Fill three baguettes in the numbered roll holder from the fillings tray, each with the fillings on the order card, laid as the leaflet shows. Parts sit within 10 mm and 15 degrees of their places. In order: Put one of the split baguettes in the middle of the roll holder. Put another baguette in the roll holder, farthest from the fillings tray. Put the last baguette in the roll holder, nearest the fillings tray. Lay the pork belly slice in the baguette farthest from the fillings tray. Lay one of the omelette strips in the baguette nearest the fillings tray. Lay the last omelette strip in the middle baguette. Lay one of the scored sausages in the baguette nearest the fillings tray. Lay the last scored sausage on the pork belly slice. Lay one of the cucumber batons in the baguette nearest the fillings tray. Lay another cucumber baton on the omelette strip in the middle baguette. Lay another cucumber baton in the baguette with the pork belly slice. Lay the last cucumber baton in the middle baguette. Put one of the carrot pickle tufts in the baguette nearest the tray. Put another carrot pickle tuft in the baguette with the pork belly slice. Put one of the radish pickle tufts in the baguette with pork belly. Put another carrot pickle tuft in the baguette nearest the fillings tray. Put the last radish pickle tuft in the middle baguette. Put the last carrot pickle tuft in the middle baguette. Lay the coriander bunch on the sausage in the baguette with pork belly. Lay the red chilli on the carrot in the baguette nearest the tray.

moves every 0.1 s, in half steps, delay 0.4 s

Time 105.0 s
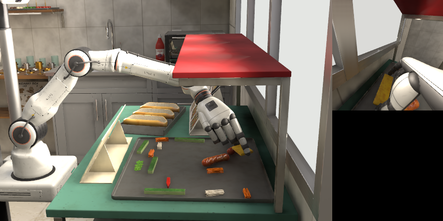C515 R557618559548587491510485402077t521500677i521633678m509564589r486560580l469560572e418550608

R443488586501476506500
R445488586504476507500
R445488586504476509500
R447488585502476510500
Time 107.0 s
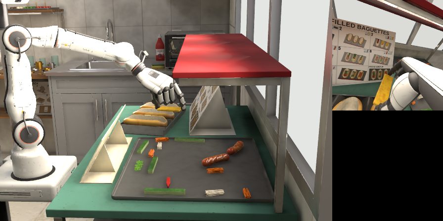C515 R497609659522594525585494448077t521500677i521633678m509564589r485561579l469560572e361529613

R465512565499482506500
R475508546499486506500
R484504530501490504500
R491500514
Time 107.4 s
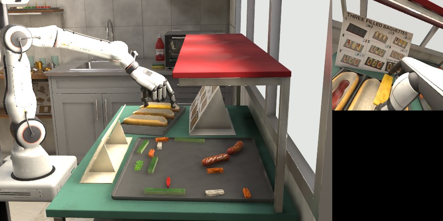C515 R487611676513596525593497463077t521500677i521633678m509564589r485561579l469560572e361529614

hold
R500498498
hold
hold
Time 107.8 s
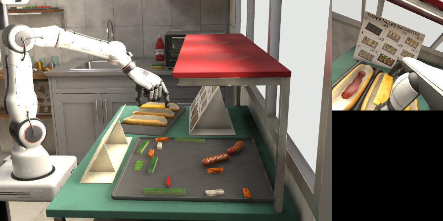C515 R481614687507597525596500473077t521500677i521633678m509564589r485561579l469560572e363529615

hold
hold
R499498496
hold
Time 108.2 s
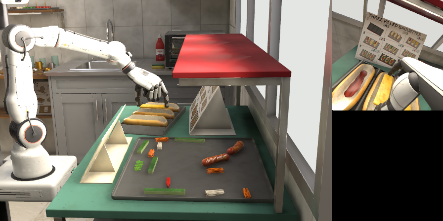C515 R481614687507597525596500473077t521500677i521633678m509564589r485561579l469560572e363529615

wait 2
R502512500
R502526502498500502500
R502530502
R500522500t500506501i501494501
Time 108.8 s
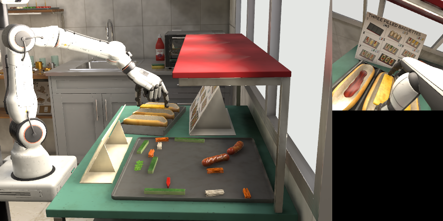C515 R481614687507597525596500473077t521500677i521633678m509564589r485561579l469560572e363529615

R500510498t500502500i500498500
Rt500499500i500501500
Rt500499500i500502500
Rt500498500i500502500
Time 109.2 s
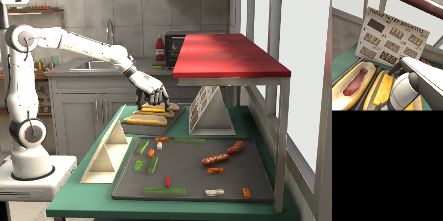C515 R481619688506597524596501473077t521500677i521633678m509564589r485561579l469560572e365529616

Rt500497500i500503500
Rt500495500i500506500
Rt500494500i500507500
R498500498t500493499i500508499
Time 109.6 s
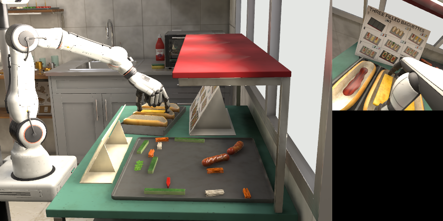C515 R481620688506597525596501473079t521499677i521633678m509564589r485561579l469560572e365529617

Rt500491499i500510498
Rt500490498i500511497r501500500l499500500
Rt500488498i500512497
Rt500489497i500511497m500498517r501496514l501496512
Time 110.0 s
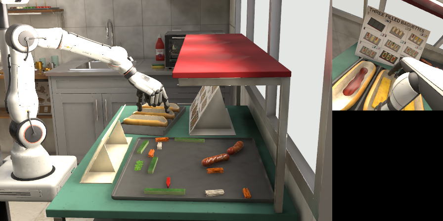C515 R481620688506597525596501473077t521500678i521633680m509564589r485561579l469560572e365529617

Rt500495499i500504499m500498516r500496513l502496512
Rt500498499i500501500m500499508r499498506l502498506
R500498498t500497500i500502500m500500496r499501497l501501497
R501488494498498498500t500496499i500504499m500500495
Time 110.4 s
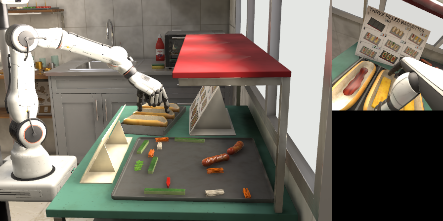C515 R481620688506597525596501473077t522500679i521633680m509563593r487560583l468558575e365529617

R504478489t500497499i500502499
R507474476496496501500t500503500i500497500m500501497r500501498l500500498
R512476462493494504500t500497499i500503499m500500507r500499506l500500502
R520480442491490504500r500499507l500500504
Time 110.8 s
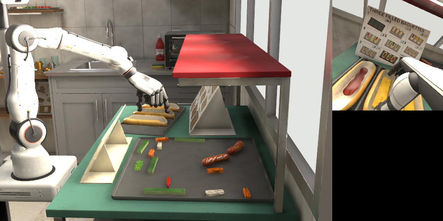C515 R481620688506597524596501473077t522499678i521633680m509562600r486558588l470557580e365529617

R526484425490486502500i500505499
R534488413488484501500l500500502
R527492426490488500500l501499502
R511496465
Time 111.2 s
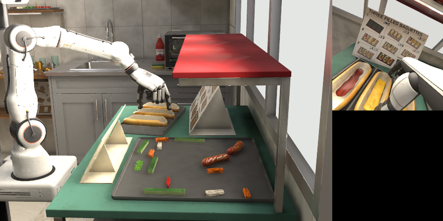C515 R483615681504598520597501477081t522497677i521636679m509562602r486557590l469557580e364529615

hold
hold
R505498485498498500500
R511498467496494501500
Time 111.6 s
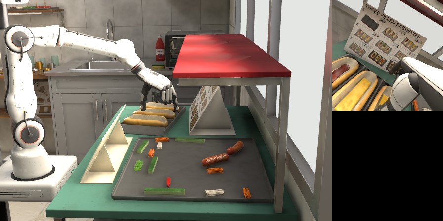C515 R489613665501599514599501487085t521494676i521639678m509562606r486557594l470556584e363529614

R519496449494490499500
R524496433492488500500
R531498417487486499500
R534500406485484499500
